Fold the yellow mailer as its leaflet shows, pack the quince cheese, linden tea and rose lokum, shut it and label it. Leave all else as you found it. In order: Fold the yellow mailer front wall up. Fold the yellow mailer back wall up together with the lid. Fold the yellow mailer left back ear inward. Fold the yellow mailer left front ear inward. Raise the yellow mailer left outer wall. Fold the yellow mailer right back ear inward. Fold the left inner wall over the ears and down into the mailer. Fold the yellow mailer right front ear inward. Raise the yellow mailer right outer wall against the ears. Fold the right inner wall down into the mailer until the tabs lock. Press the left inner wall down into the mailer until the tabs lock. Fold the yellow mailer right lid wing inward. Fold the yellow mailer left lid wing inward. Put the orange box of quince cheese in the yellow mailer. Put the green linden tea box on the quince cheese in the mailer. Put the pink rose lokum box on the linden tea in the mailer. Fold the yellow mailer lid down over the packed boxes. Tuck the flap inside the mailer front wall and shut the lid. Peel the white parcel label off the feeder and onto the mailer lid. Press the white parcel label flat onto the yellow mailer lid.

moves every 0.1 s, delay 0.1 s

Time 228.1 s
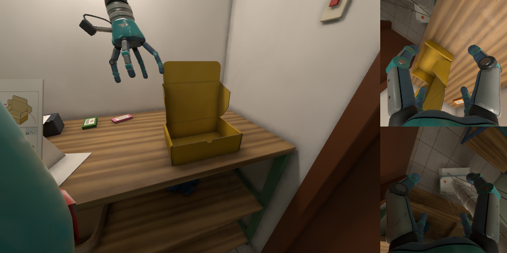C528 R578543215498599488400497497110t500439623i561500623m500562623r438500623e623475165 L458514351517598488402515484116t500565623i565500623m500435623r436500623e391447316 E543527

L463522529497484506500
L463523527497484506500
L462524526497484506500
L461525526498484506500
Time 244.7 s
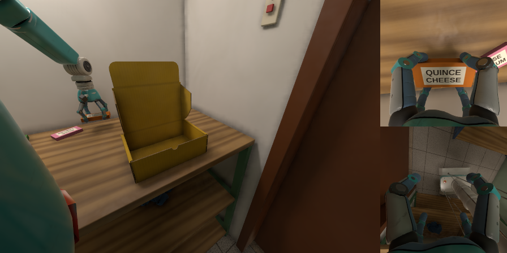C528 R578543215498599488400497497110t500439623i561500623m500562623r438500623e623475166 L388561387500600500466500406079t500548623i547500623m500456623r457500623e397467328 E543527

Li483502498m497517497r517502497 B478506577
Li483502498m497517497r517502497 B485508563
L502499501i483502498m497517497r517502497 B492508544
R501499500 L503499502i483502498m497517497r517502497
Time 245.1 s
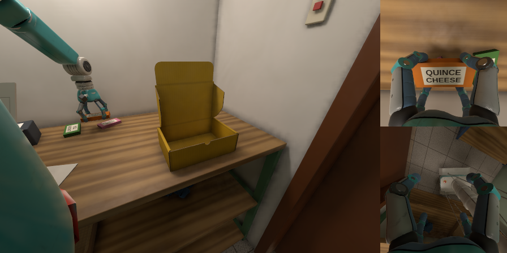C528 R578543215498599488400498497110t500439623i561500623m500562623r438500623e624475167 L388561387500600500466500406079t500548623i547500623m500456623r457500623e396467327 E543527

Li483502498m497517497r517502497
R501499498 L503498501i483502498m497517497r517502497
Li483502498m497517497r517502497
Li483502498m497517497r517502497
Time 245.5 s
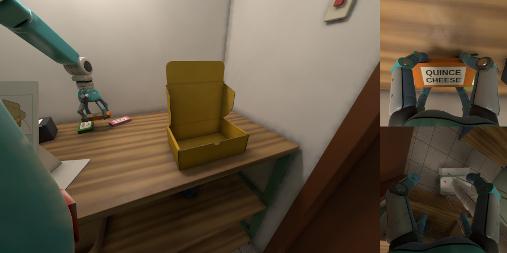C528 R578543215498599488400497497110t500439623i561500623m500561623r438500623e623475165 L388561388500600500466500406079t500548623i547500623m500456623r457500623e397467328 E543527

Li483502498m497517497r517502497
Li483502498m497517497r517502497
Li483502498m497517497r517502497
Li483502498m497517497r517502497
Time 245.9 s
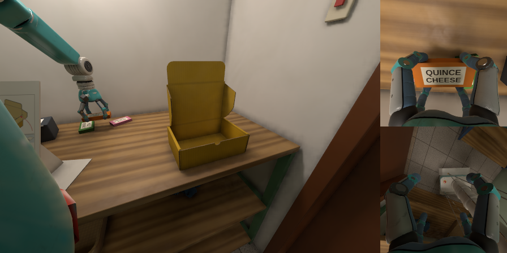C528 R578543215498599488400497497110t500439623i561500623m500562623r438500623e623475165 L389561388500600500466500406079t500548623i547500623m500456623r457500623e397467328 E543527

Li483502498m497516497r518502497
L509495493498501501500i483502498m497516497r518502497 B500500500
L524490482494503502500i483502498m497516497r518502497
L533484472493504503500i483502498m497516497r517502497
